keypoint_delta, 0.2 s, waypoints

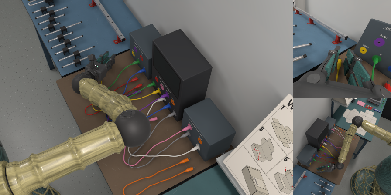R -173 1289 1074, 41 30 86, 90 0 -44, 22. Camera 1333, 0 83 55, 100 0 0

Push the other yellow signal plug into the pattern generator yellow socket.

R501513501
